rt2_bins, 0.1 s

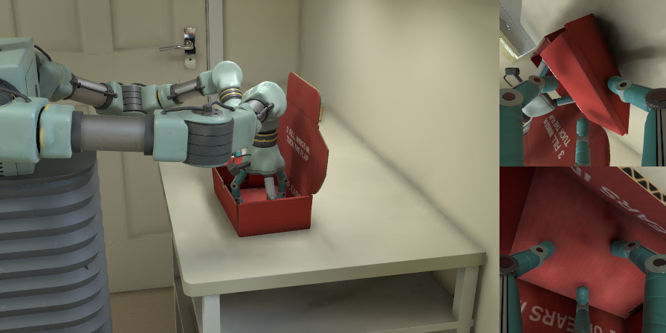R 561 -18 18, 0 1 -100, -5 100 1, 77, tips 0 -47 147, 41 23 147, -40 23 147. L 552 135 86, 4 -81 -59, -3 59 -81, 70, tips 0 43 147, 37 -21 147, -37 -21 147. Base. Camera 257 -1328 641, 19 91 -37, 98 -21 0

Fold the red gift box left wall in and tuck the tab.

0 128 128 128 128 128 128 107 128 128 128 128 128 128 128 128 128 128 123 126 151 128 129 130 128 128 128 128 128 128 128 128 128 128 128 128
